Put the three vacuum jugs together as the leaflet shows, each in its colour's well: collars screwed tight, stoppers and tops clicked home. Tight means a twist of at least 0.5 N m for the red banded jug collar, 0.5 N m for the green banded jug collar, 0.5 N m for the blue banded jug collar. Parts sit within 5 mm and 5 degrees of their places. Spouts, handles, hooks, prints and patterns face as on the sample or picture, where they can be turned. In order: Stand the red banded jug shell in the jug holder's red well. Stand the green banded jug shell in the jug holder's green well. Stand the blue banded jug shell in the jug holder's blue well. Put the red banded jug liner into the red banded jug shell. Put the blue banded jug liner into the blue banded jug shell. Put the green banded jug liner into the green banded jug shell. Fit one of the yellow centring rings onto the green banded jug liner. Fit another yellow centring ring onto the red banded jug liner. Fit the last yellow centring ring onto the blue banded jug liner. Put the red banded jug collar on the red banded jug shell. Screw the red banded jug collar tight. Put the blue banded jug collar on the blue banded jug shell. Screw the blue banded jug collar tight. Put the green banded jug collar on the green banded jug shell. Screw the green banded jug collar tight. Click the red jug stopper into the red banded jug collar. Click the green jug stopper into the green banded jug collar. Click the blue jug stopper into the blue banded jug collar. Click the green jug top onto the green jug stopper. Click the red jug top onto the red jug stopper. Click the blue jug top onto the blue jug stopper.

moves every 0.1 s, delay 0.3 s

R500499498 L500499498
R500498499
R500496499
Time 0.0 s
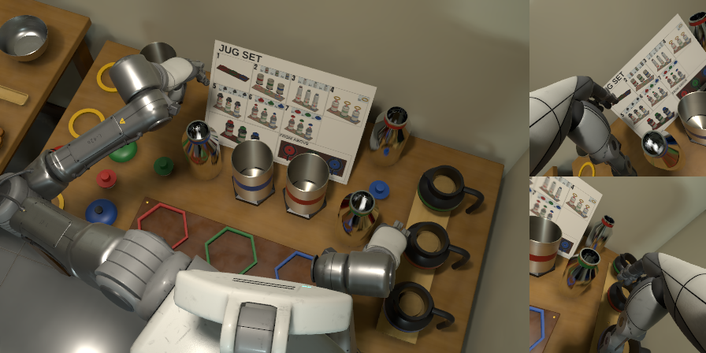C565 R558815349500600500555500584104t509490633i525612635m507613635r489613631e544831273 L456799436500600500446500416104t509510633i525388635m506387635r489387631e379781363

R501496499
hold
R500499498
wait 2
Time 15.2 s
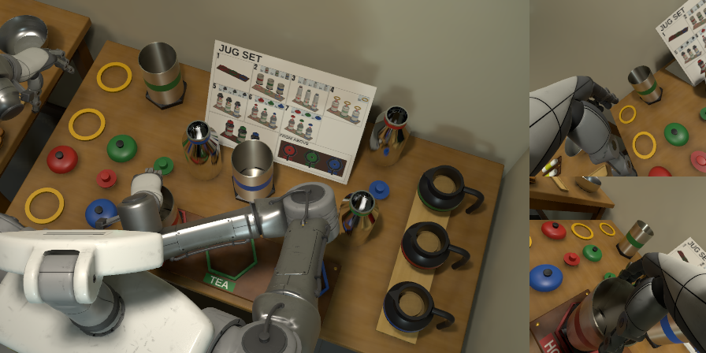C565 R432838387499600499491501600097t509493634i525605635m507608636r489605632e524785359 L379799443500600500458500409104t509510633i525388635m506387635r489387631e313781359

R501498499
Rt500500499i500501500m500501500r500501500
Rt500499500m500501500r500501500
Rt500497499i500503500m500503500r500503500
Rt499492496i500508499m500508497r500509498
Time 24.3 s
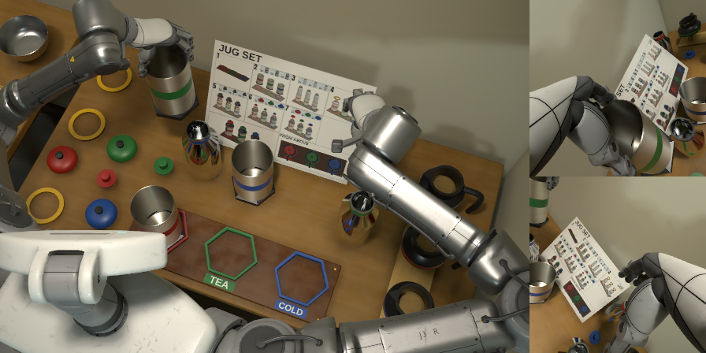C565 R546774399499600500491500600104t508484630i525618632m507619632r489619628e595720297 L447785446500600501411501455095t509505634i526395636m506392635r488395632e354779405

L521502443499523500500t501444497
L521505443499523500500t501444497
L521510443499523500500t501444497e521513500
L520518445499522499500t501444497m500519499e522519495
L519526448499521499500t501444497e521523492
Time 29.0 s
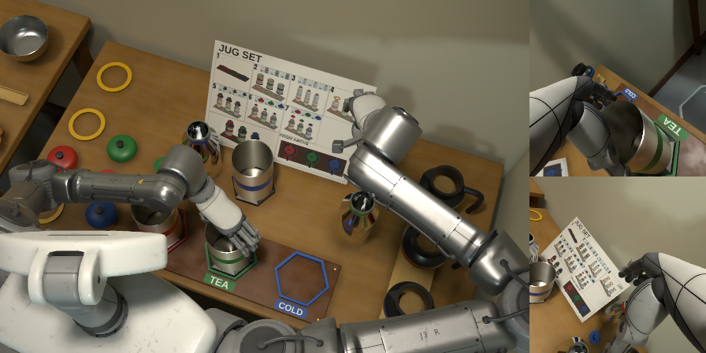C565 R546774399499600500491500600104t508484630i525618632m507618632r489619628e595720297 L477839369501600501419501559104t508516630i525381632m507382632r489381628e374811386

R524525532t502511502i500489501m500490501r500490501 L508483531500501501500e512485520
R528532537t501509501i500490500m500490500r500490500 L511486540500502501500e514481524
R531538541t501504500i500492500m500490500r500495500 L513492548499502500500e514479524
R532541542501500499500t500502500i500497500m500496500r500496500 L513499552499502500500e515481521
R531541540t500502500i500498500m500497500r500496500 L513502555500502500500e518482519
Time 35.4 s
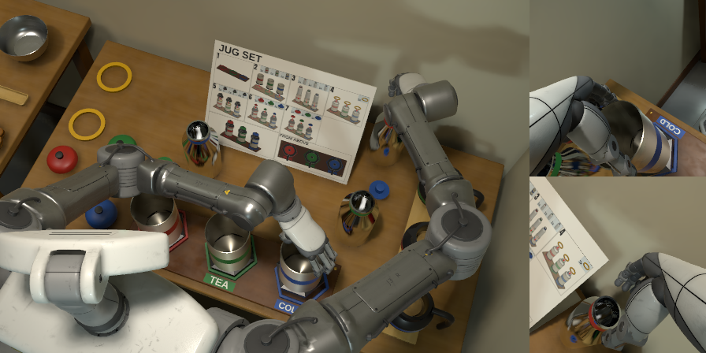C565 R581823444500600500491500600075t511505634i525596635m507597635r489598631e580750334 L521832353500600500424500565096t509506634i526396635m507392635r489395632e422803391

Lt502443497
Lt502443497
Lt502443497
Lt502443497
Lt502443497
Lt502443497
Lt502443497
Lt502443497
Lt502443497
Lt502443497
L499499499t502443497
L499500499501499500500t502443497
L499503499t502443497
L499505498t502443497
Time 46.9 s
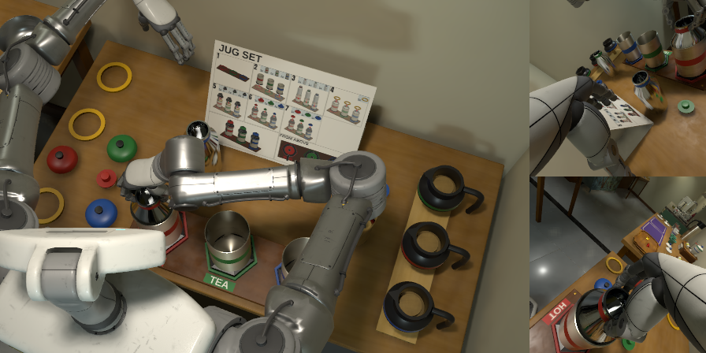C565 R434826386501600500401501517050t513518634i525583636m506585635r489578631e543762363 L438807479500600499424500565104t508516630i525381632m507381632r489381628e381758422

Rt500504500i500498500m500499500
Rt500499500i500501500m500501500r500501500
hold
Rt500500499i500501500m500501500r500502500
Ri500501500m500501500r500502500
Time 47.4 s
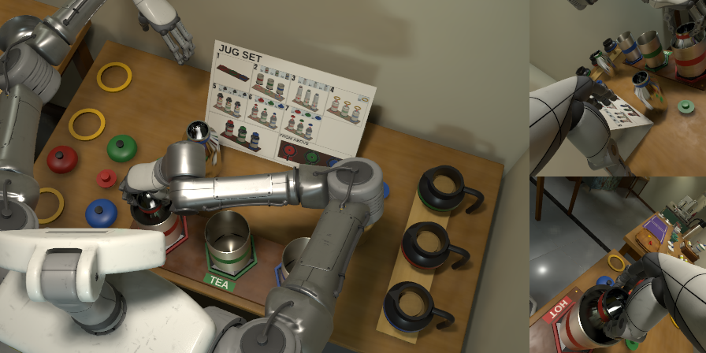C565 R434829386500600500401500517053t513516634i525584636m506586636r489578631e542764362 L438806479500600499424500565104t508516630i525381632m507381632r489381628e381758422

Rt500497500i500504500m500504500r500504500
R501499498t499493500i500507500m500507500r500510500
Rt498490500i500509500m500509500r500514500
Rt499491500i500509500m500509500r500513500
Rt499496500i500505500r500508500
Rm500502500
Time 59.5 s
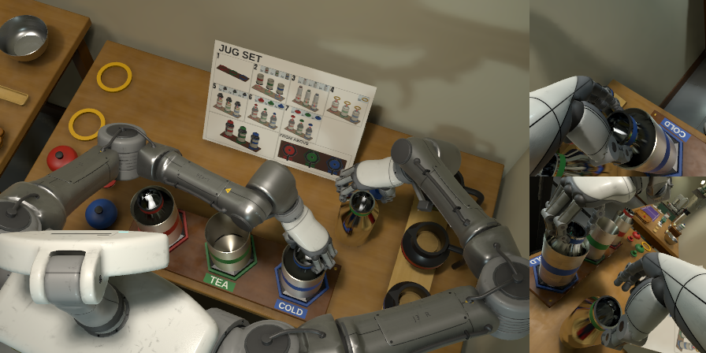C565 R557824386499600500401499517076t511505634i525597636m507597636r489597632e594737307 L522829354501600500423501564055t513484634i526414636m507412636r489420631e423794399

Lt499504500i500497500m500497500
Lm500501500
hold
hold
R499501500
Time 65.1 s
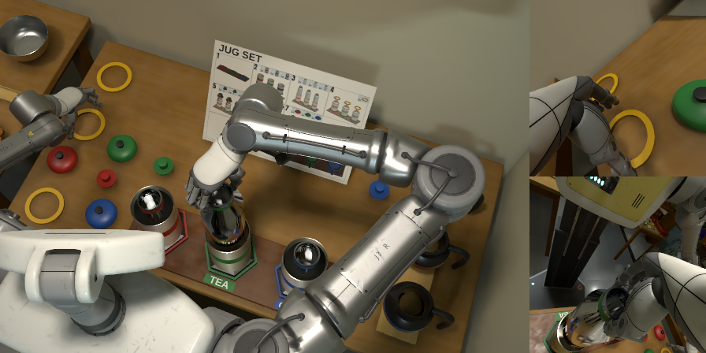C565 R478784371501600499418500443050t513518634i525583635m507584635r489577632e571719346 L374873466501600501457501410104t509510633i525390636m507387636r489387632e326793367

Rt502535490 L501499499
Rt502535490
Rt502535490
Rt502535490
R501498498t502535490 L502498498
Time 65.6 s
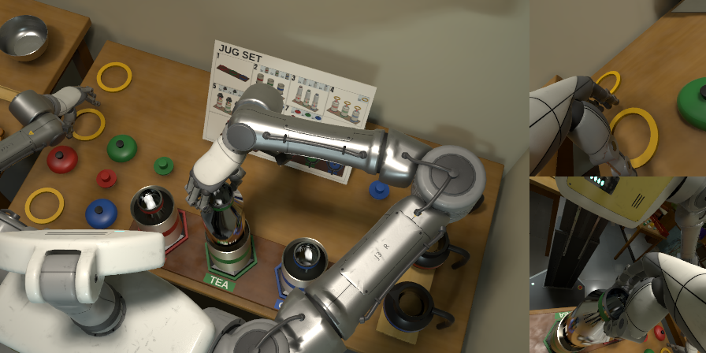C565 R478784371501600499418500443050t513518634i525583635m507584635r489577632e571719346 L373873466501600501458501409104t509510633i525390636m507387636r489387632e326794368

R502498498t502535490
Rt502535490
R501499498t502535490 L501498499
Rt502535490
Rt502535490
R501500498t502535490
R501503498t502535490
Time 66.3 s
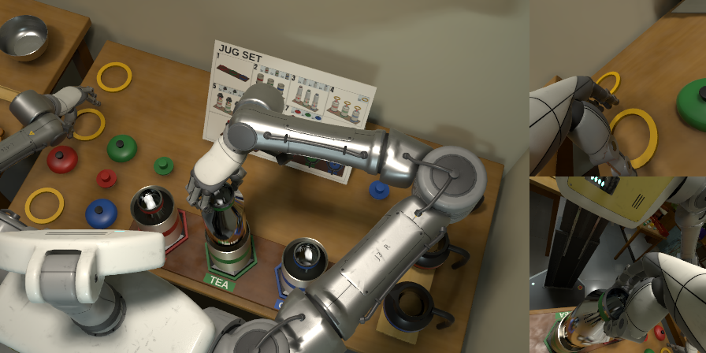C565 R478784370501600499418500443050t513518634i525583635m507584635r489577632e571719346 L374873466501600501458501409104t509510633i525390636m507387636r489387632e326794368

R501507498t502535490r500499499
R501511498501500501500t502535490e500506501
R501518498t502535490e499509502
R501526498t501535490r500495499
R501535499t501535490r500496499
R500541499t501535490r500496499
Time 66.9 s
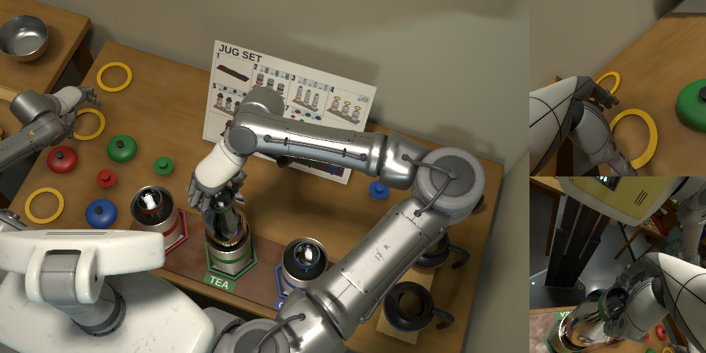C565 R479788370500600499418500443050t513518634i525583635m507584635r489576631e571722346 L374873466501600501458501409104t509510633i525390636m507387636r489387632e326794368

R500544498t501535490e497527505
R500545498t501535490e496527504
R501544498t501536490e494527504
R501540498t501536490
R501533498t501536490
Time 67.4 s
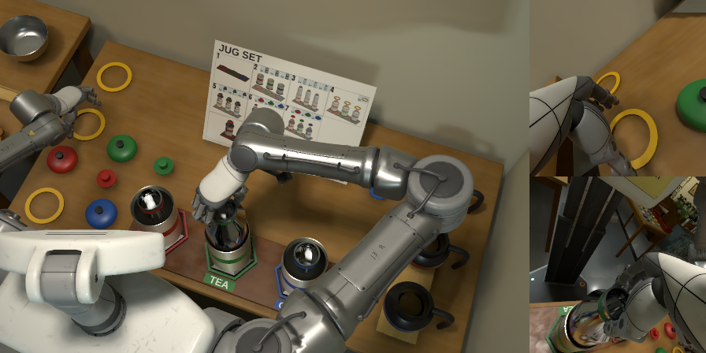C565 R479810371500600499418499443050t513518634i525583635m507584635r489574631e570736348 L374873466501600501458501409104t509510633i525390636m507387636r489387632e326794368

R500523499t501536490
R500514498t501536490
R501507498t501536490r500498500
R501504499t500519497i499489498m500492499r500499500
R500501499t500499500i500499500m500499500r500500499
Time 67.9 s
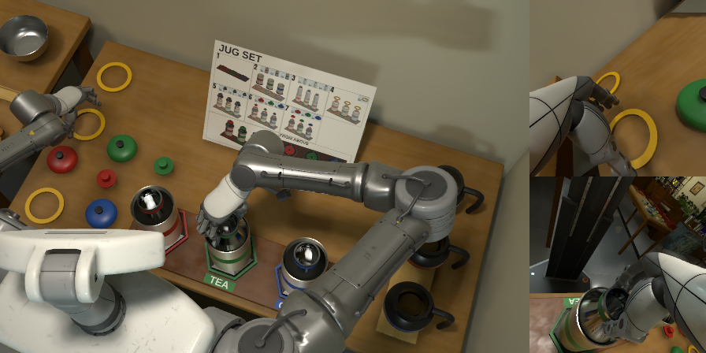C565 R479828371500600499418499443050t513518634i525582635m507584635r489574631e568746349 L374873466501600501458501409104t509510633i525390636m507387636r489387632e326793368

Ri500501500m500501500r500501500
hold
Rt500501500i500501500m500501500r500502500
Rt500500499i500501500m500501500
Rt499496500i500505500m500505500r500505500
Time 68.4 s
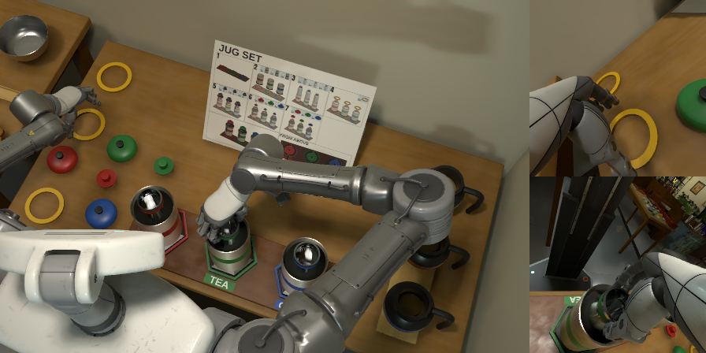C565 R479829370500600500418500443054t513515634i526584636m507585636r489575631e568747349 L374873466501600501458501409104t509510633i525390636m507387636r489387632e326793368

Rt499492500i499509500m500508500r500512501
Rt499492500i499510500m500510500r500517501
Rt499494500i500508500m500508500r500515500
Ri500503500m500504500r500509500
Ri500501500m500500499
Rm500499500
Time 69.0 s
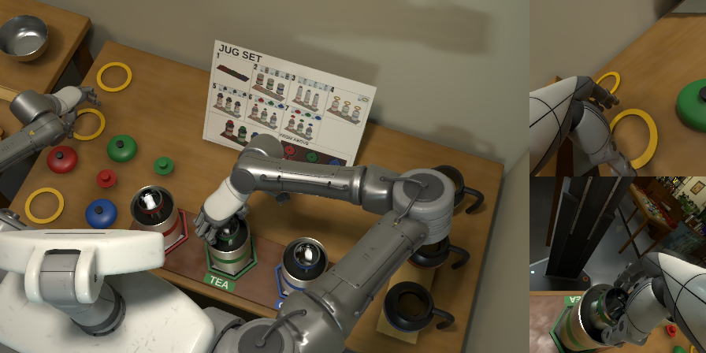C565 R479829370500600500418500443073t511506634i525596636m507596636r489593631e568747349 L374873466501600501458501409104t509510633i525390636m507387636r489387632e326793368

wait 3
Lr500508501
Lr499541495
Li501497499r499562471
Lr500554444
Lr500526452
Lr501506474
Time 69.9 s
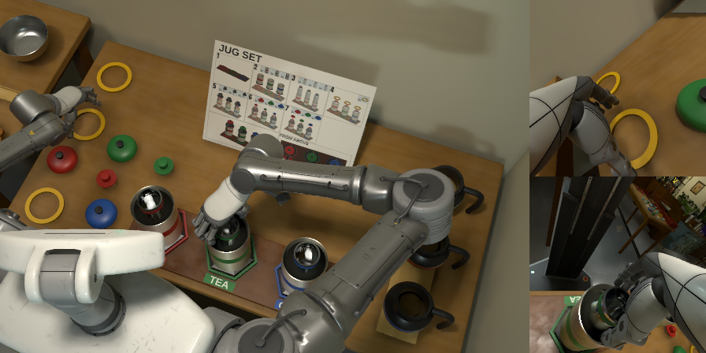C565 R479829370500600500418500443076t511505634i525597636m507597636r489597631e568747349 L374873466501600501458501409104t509510633i525390636m507387636r488417630e326793368

Lr501500491
Lr501499495
L500500499
L500503499r500500499
L500507498
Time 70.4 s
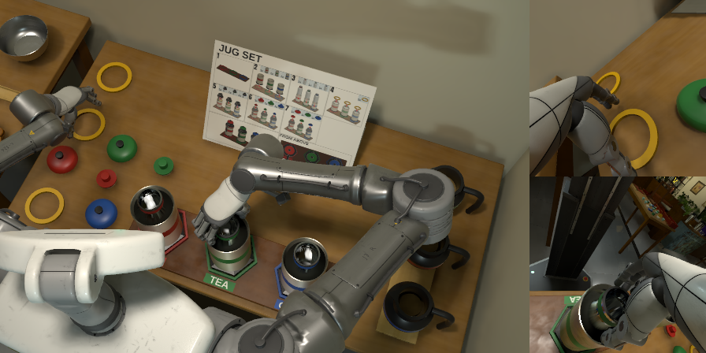C565 R479829370500600500418500443076t511505634i525597636m507597636r489597631e568747349 L374873466501600501458501409104t509510633i526390636m507387636r489457573e326793368

L500510498
L500510499
L501507499
L501504499
L500501499501500501500
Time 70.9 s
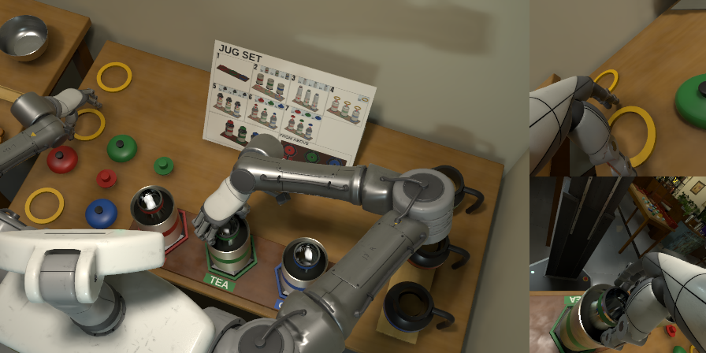C565 R479829370500600500418500443076t511505634i525597636m507597636r489597631e568747349 L374877466501600501458501409104t509510633i526390636m507387636r489457571e328795368

L500499499
hold
hold
hold
L501500498500499499500
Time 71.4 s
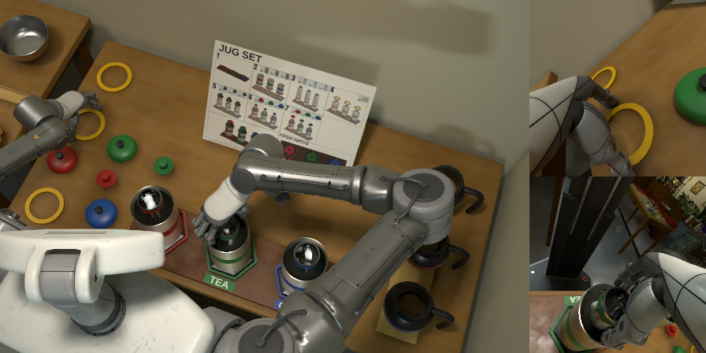C565 R479829370500600500418500443076t511505634i525597636m507597636r489597631e568747349 L374878466500600501458501409104t509510633i526390636m507387636r489457571e329797368

L501501498
L501502499
L500502499
L500502499
L500502498
L501503498
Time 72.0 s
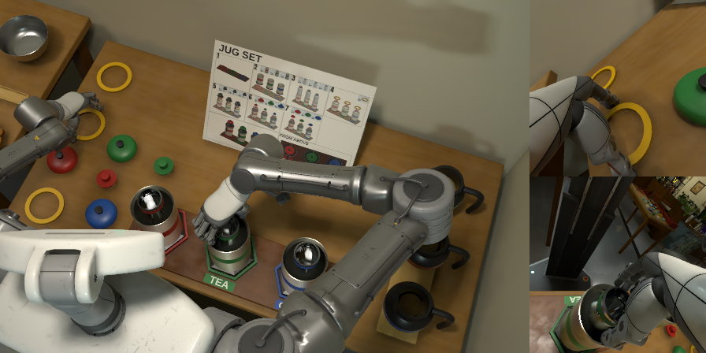C565 R479829370500600500418500443076t511505634i525597636m507597636r489597631e568747349 L374880466501600501458502409104t509510633i526390636m507387636r489457571e330797367

L501504498
L500499499500500500500
hold
hold
hold
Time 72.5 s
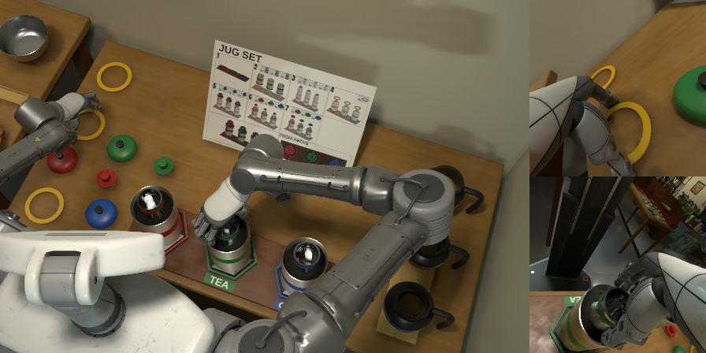C565 R479829370500600500418500443076t511505634i525597636m507597636r489597631e568747349 L374880466501600502458503409104t509510633i526390636m507387635r489457571e330798367

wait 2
L501500498499501501500t500497501i500499500
L501501498498501501500t501494501i500502500m500504500
Lt501491501i500506500m500508500
Lt502489500i500509500m501511500
Lt500501500i500499500m501513501
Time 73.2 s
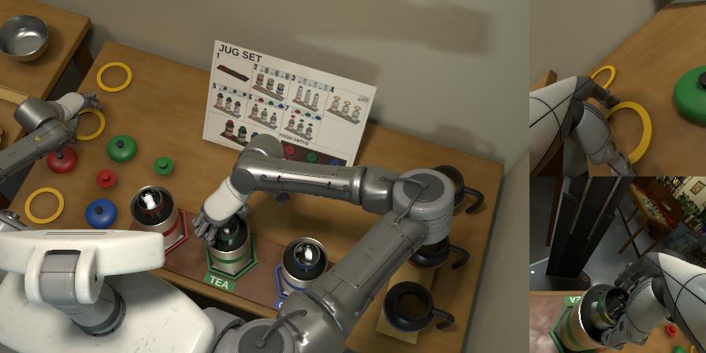C565 R479829370500600500418500443076t511505634i525597636m507597636r489597631e568747349 L374880466501600502458502409104t509509633i526389635m506387635r489457571e330797368

Lm500514500
R500498498 L500500497t501490502i499506501m500503501r500500499
R502494499 L501496497t502477502i499511501m500504501r500500497
R504488499 L502489496499502500500t502470501i499513501m500506501r500500497
R511482499 L507479493500505500500t501475501m500510500r500500497
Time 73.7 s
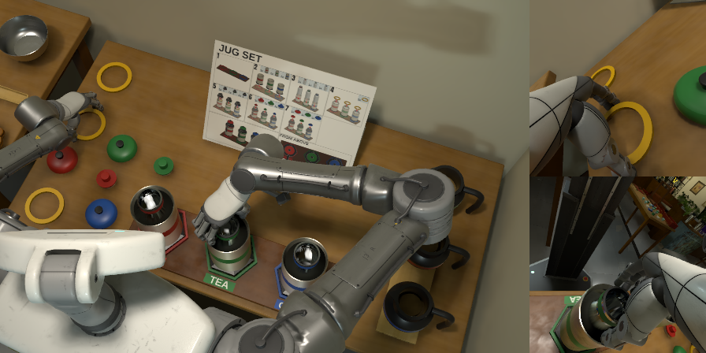C565 R479829370500600500418500443076t511505634i525597636m507597636r489597631e568747349 L374880466501600501458501409099t509509633i526391636m507396635r489457571e330797368

R520478499 L512470488500508500500t501477501i499514502m499512500r500500497
R533476499 L520462481500514500500t501478501r500500497
R544477499e523480475 L526459475499519500500t501477501r500499497
R556483499e526482468 L532461470499522500500t501477501m500511500r500499497
R564489501e525487465 L535464468499525499500t501477501r500499497
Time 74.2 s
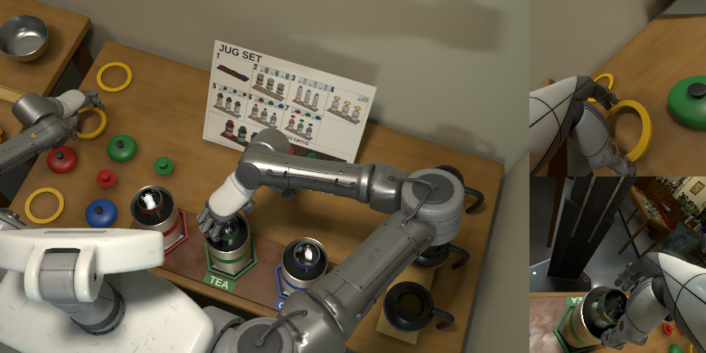C565 R485821371500600500418500443076t511505634i525597636m507597636r489597631e574740343 L377871463500600501450501413094t510503634i526393635m507393635r489457567e323789368

R567492501e521489466 L537465465499527499500t501477501r500499497
R565493501e518490469 L539465464499528499500t501477501
R564494500e514492472 L540464463499529499500t501477501r500499498
R564495500e512493475 L540464462499529499500t501477501r500499499e500479515
R564494501e509493478 L540463462499529499500t501477501r500499499e507479522
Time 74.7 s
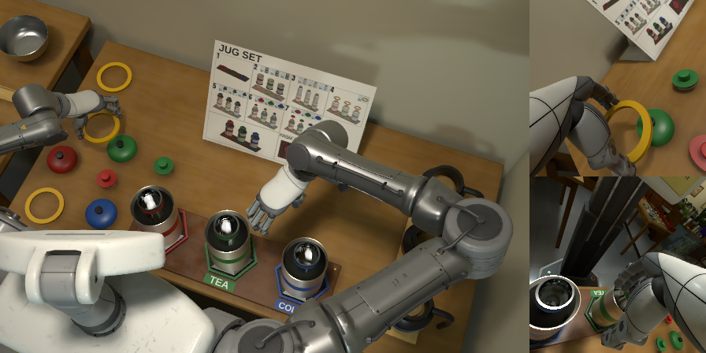C565 R515814371499600500418499443076t511505634i525597636m507597636r489597631e587733325 L395852447500600501418501442094t510504634i526393635m507393635r489455562e316769374

R564494500e507495482 L541464462499530500500t501477501e511480526
R565494501e505496485 L541463463499530500500t501477502e515485527
R566494501e504497490 L541464463499529499500t501477502e519493526
R567494501e502500495 L541467462499529499500t501476501
R568494500e501502499 L542471461498530499500t501476501m499510500
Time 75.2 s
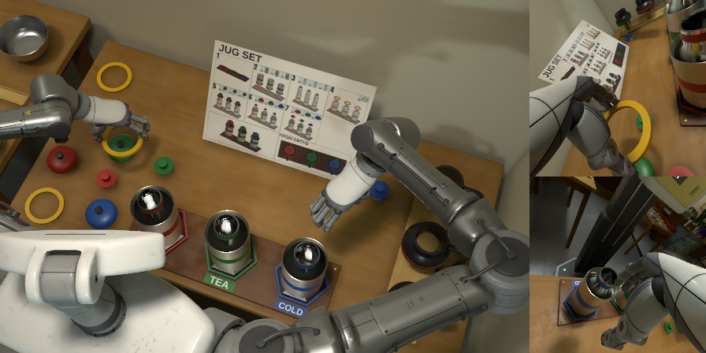C565 R549811372499600500418499443076t511505634i525597636m507597636r489597631e592729312 L415834428500600500400500491094t510504633i526393635m507393635r489454560e319758385

R566495500e499503503 L543477460498531500500t501476501
R562495501e497504508 L545483459499532500500t501477501
R552495501e496505511 L547491458499533499500t501477501
R542495501e495504513 L547495457499534499500t501477501
R529497500 L545498457499533499500t501476502
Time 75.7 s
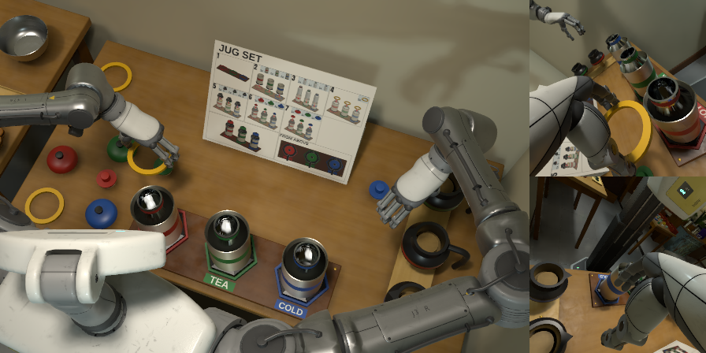C565 R583808373499600500418499443076t511505634i525597636m507597636r489597631e593729310 L437819408500600499410501544094t510504634i525393635m507393635r489454560e334762400

R518499499 L543499458499532500500t501476502
R508499499 L543501459500532500500t501476502
L543502460500531499500t501476501
R499499499 L537503464500527499500t501476501i500514502
L529504470499522499500t501477501
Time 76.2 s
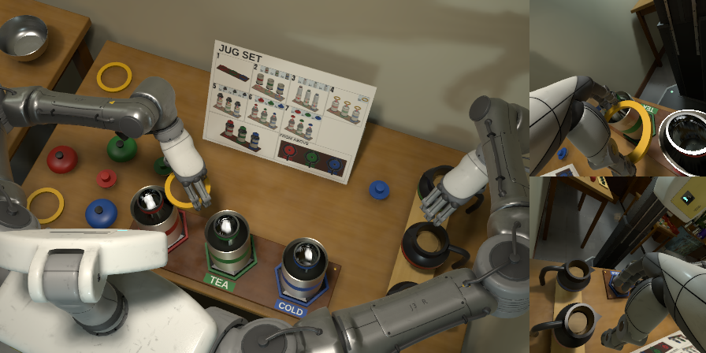C565 R601806373499600500418499443076t511505634i525597636m507597636r489597631e592731314 L461818386500600498451502587094t510504634i525394635m507393635r489454560e369773414

L520504480499515499500t501477501
L511503488500509500500t501477501
L504501494t501476501
L500500497500501499500t501476502
Lt501476502
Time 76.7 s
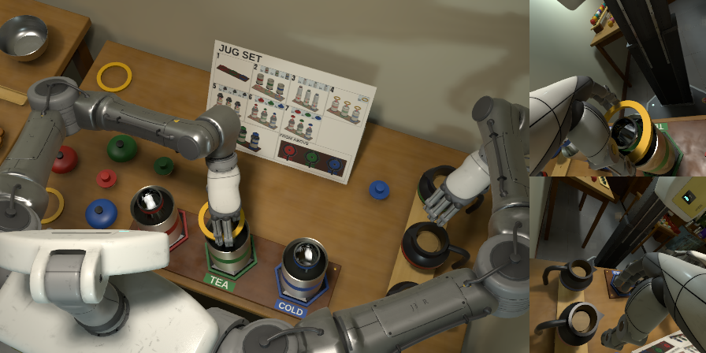C565 R601806373500600500418500443076t511505634i525597636m507597636r489597631e592731314 L478820371500600498489502599094t510504634i526394635m507393635r489454560e395776416

L498499500t501476502
Lt501476501
Lt501476501
R498499500 L498500500t501476501
R497498501 L497500500t501476501i499514502
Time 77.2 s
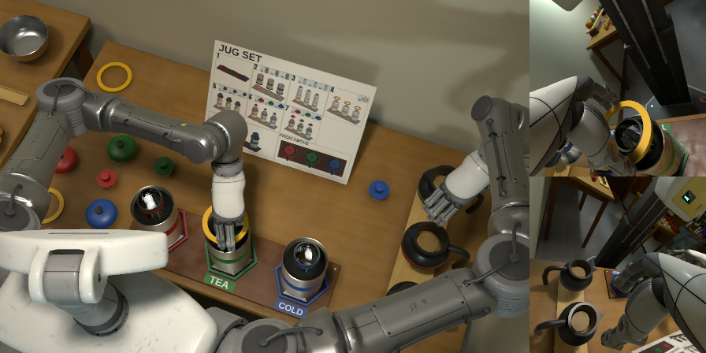C565 R601806373500600500418500443076t511505634i525597636m507597636r489597631e592731314 L478821370500600498491502600094t510504634i526394635m507393635r489454560e395777416

R497498500 Lt501476501
Lt501477502
Lt501477502
Lt501476502
Lt502476501
L499501499500500499500t502476501
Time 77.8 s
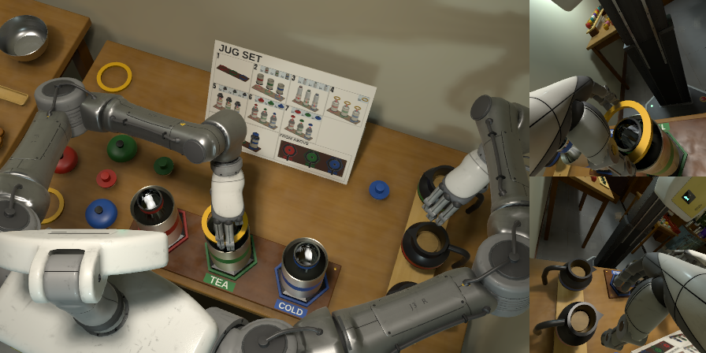C565 R601806373500600500418500443076t511505634i525597636m507597636r489597631e592731314 L478821371500600498491502600094t510504634i526394635m507394635r489454560e395777416

L499504499501500498500t502476501
L498509498501500497500t502476501
L498514498t502476502
L498519499500500498500t502476502
L499521500t502476502
L499519499t502476502
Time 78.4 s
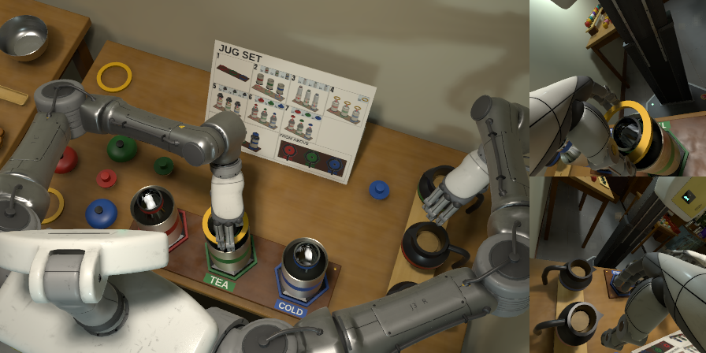C565 R601806373500600500418500443076t511505634i525597636m507597636r489597631e592731314 L478824370503600498491502600094t510504633i526394635m507394635r489454560e393779414

L499514500t502476501
L498509499t502476501
L498505499t501487501i499508501m500505500
Lt500499500i500501500m500501500
L499499500t500500501i500499500m500499500
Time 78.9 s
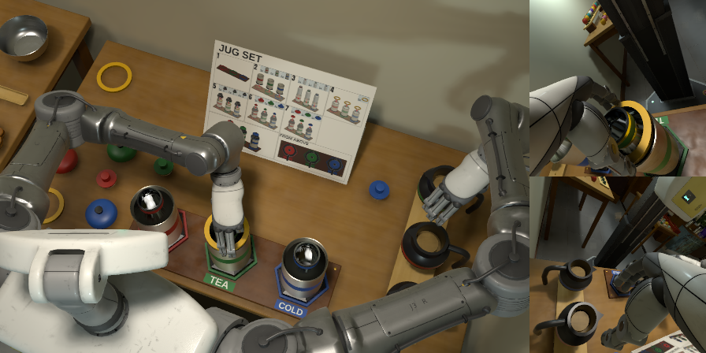C565 R601806373500600500418500443076t511505634i525597636m507597636r489597631e592731314 L478833370504600498491502600094t510504634i526394635m507394635r489454560e392784412

Lt500500501
Lt500500501i500499500m500499500
Li500499500m500499500
Lt500503499i500496500m500495500
Lt500504499i500496500r500502505
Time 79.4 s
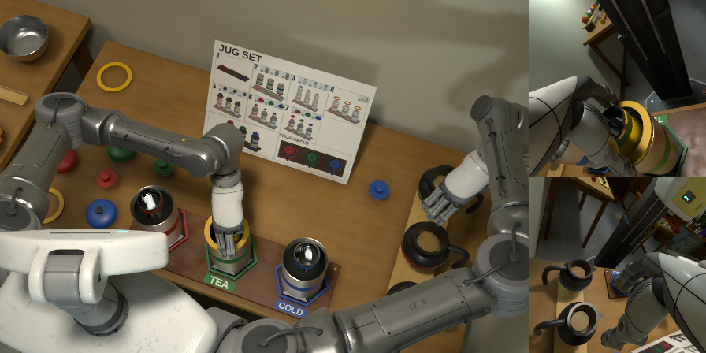C565 R601806373500600500418500443076t511505634i525597636m507597636r489597631e592731314 L478834370504600499491502600098t509507634i526392635m507392635r489454560e392784412

Lt500503499
Lr500501506
Lr500501506
Lr500501505
Lr500501504
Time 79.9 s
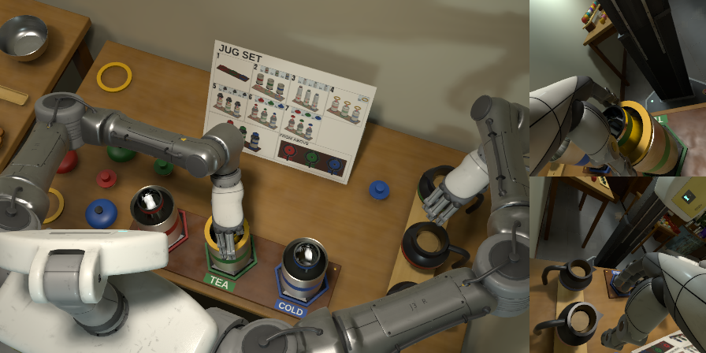C565 R601806373500600500418500443076t511505634i525597636m507597636r489597631e592731314 L478834370504600499491502600104t509510633i526388635m507387635r489456565e392784412

hold
hold
L498494499
L495488500
L488482502
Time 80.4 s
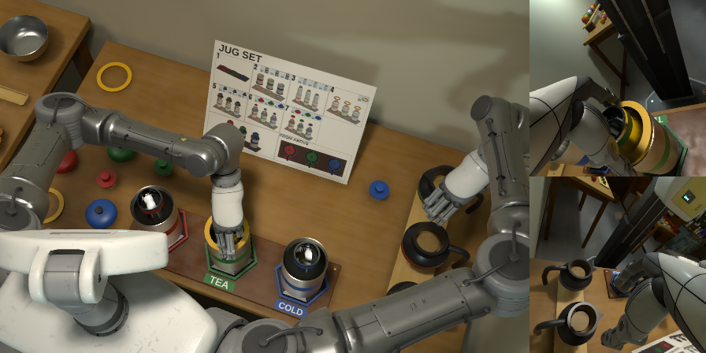C565 R601806373500600500418500443076t511505634i525597636m507597636r489597631e592731314 L478834370504600498491502600104t509510633i526388635m507387635r489457571e392784412

L479480505500501500500
L467479508500502501500
L457480511500503501500
L448485513500503501500
L441491514500504501500
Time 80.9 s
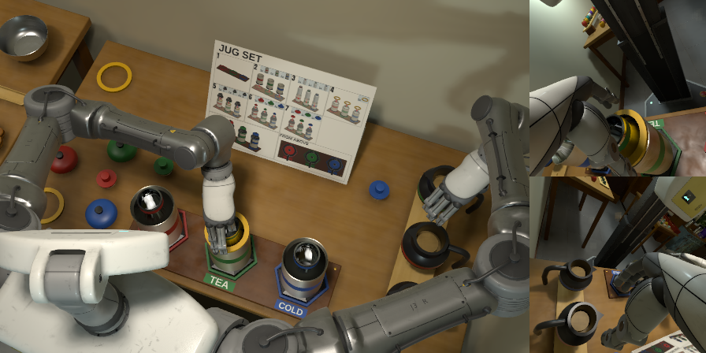C565 R601806373500600500418500443076t511505634i525597636m507597636r489597631e592731314 L470826373504600499493501600104t509510633i526388635m507387635r489457571e385778414

L438495516499504501500
L438499516499504501500
L439506515500504501500
L441513515500503501500
L444521515500503502500
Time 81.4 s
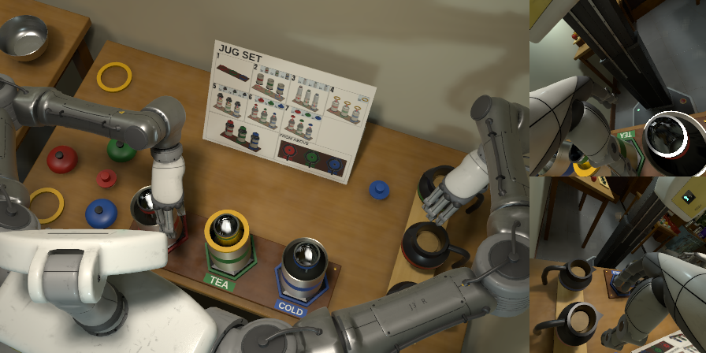C565 R601806373500600500418500443076t511505634i525597636m507597636r489597631e592731314 L441821380503600498499502600104t509510633i526388635m507387635r489457571e356767411

L446527514500503502500
L449531513500503501500
L450532512501503501500
L450533512501503501500
L449533513501503501500
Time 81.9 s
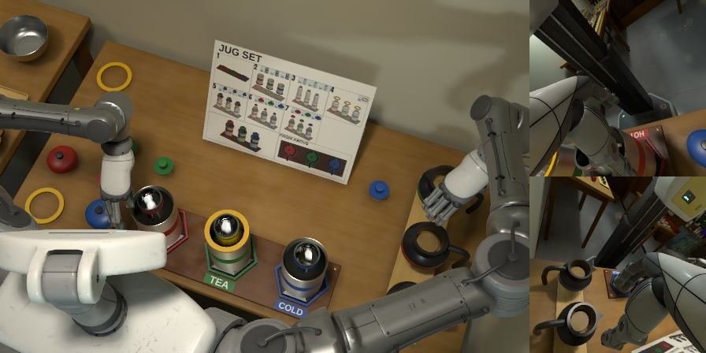C565 R601806373500600500418500443076t511505634i525597636m507597636r489597631e592731314 L412832388502600498504502600104t509510633i526388635m507387635r489457571e334760400

L448534513501504501500
L448534513501504501500
L448534513500503501500
L448534513501503501500
L449534513501503501500
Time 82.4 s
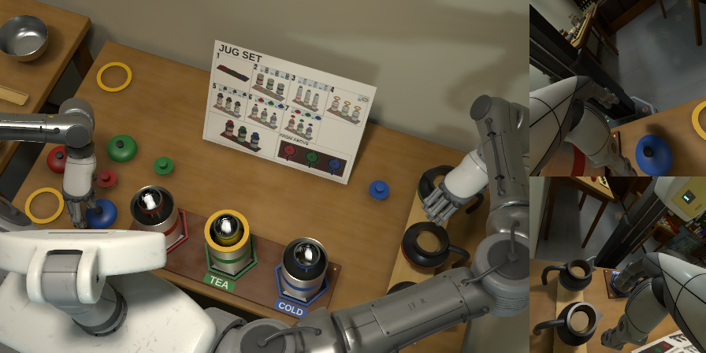C565 R601806373500600500418500443076t511505634i525597636m507597636r489597631e592731314 L385850395502600498511502599104t509510633i526388635m507387635r489457571e323757390

L452533512501503501500
L458528510501503501500
L466522508e501506499
L477515505501501501500
L486509504501501501500
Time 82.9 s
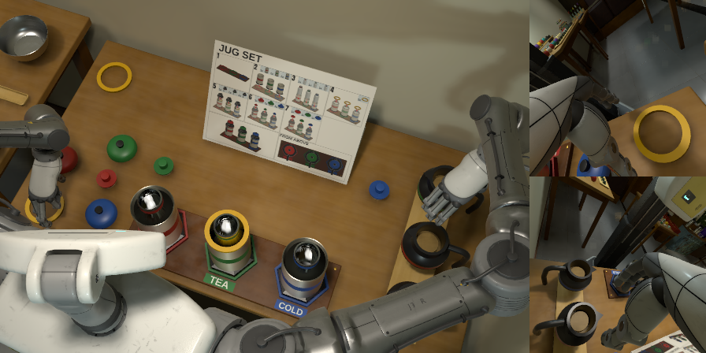C565 R600806373500600500418500443076t511505634i525597636m507597636r489597631e592731314 L360867402501600498516502599104t509510633i526388635m507387635r489457571e319760385

L493504501
hold
hold
hold
hold
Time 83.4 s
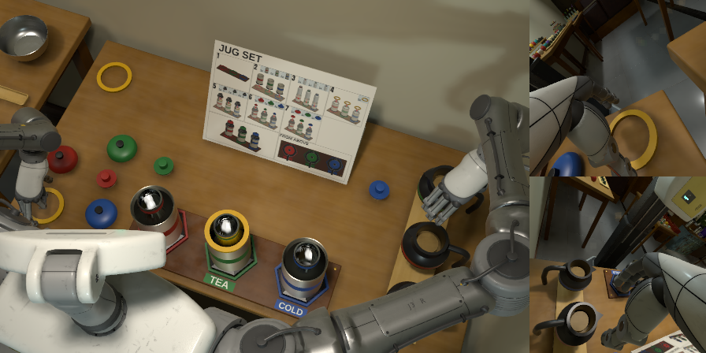C565 R600806374500600500418500443076t511505634i525597636m507597636r489597631e592731314 L352872404500600498517502599104t509510633i526388635m507387635r489457571e319761385

hold
L502499499
hold
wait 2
L500502499
L500505499
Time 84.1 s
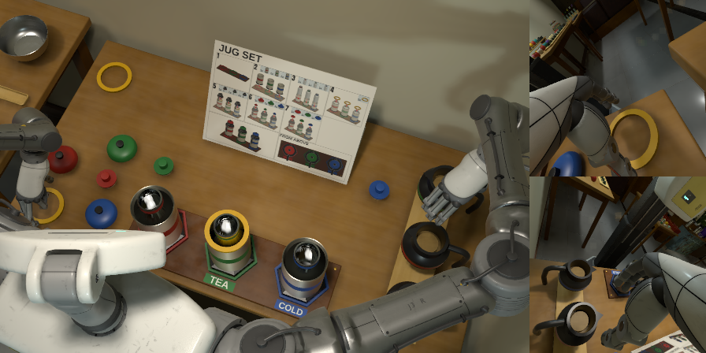C565 R601806373500600500418500443076t511505634i525597636m507597636r489597631e592731314 L353872404500600499517501599104t509510633i526388635m507387635r489457571e320761385

L500509499
L500512499
L500513498
L500511499t501495501i500501500m500503500
L500508499t501492501i500504500m500506500
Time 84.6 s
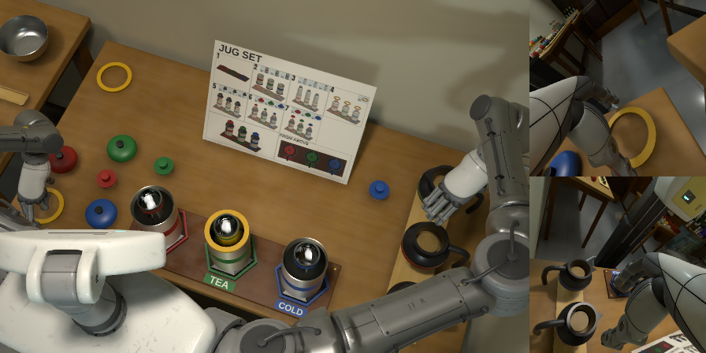C565 R601806373500600500418500443076t511505634i525597636m507597636r489597631e592731314 L353876404500600498517502599104t509510633i526388635m507387635r489457571e321764385

L500505499t502490501i500507500m500509500
L500503499t500499500i500498499m500510500
Lt500497501i500496499m500501501
Lt500489502i499500501m500504501r500500499
Lt501480502i499506502m500508501r500500497
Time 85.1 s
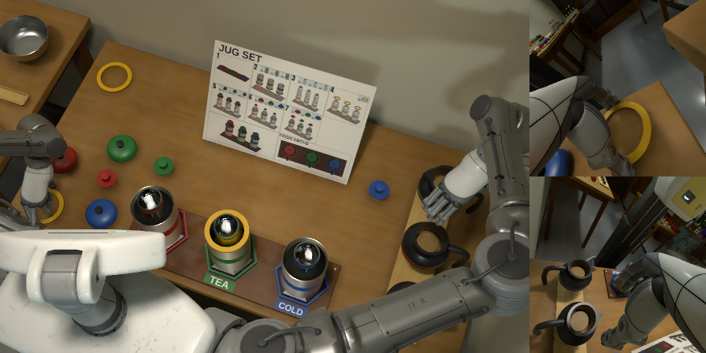C565 R601806373500600500418500443076t511505634i525597636m507597636r489597631e592731314 L353880404500600498517502599098t509506633i526392636m507393634r489457571e322767385

L500501499t501476502i499510503m500512501
L501496498t501477502m499513501r500500497
L503489498t500478502r500500497
L508479498500499500500t500478501r500500497
L515470496500498500500t500479501m500513500r500499497
